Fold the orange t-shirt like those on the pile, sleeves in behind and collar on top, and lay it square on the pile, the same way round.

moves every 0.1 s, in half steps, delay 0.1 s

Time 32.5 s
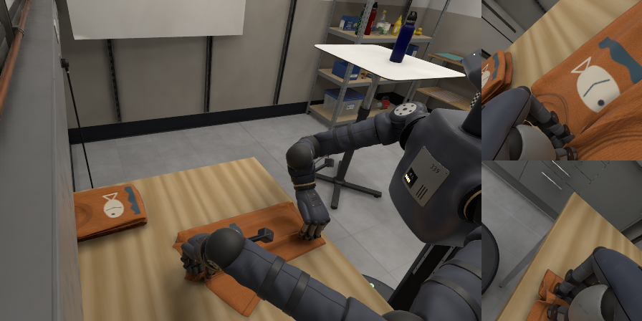C534 R564659398500600500545500411000t515536626i521551626m504550626r487547622l472549610e575641486 L493659364500600500546500411003t515468626i521450625m504449626r487453622l473451609e572618305

Rt506547472i496472485m501485492 Lt506450471i497526486m501512492
hold
hold
Ri496472485m501485492
R498504501
R499498503 L498496501
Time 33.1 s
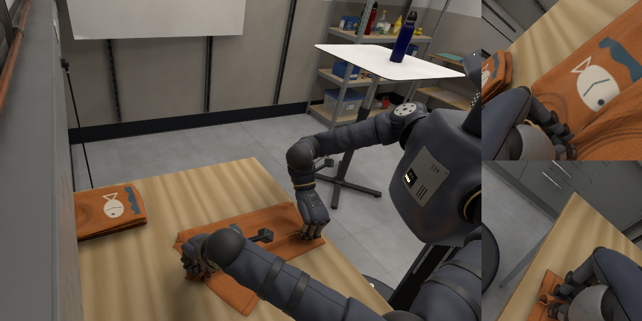C534 R564659398500600500545500411000t515537625i522550626m504550626r487547622l472549610e575641486 L493659363500600500546500411001t516465625i521449626m505449626r487453622l473451609e572618305

R500488504 L495486504t506451471m500514492
R498480507t507547472m501484492 L494476507
R496476508 L495472508i496528485
R497474510t507548471 L495470510
R495474510 L494470513
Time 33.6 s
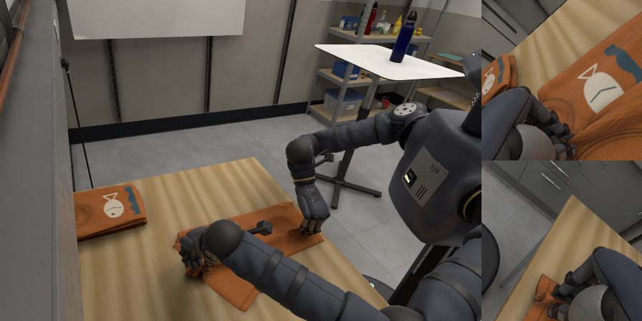C534 R563655400500600500545500411000t515537625i522550626m504549627r487547622l472549610e574640487 L492655365500600500546500411000t516464625i522449626m503449625r487453622l473451609e571616306

R494476513 L491470516m502514493
R493476515m501484491 L492472518
R491478516 L492474518
R493480515 L492478518
R494484513 L491480516m502514492
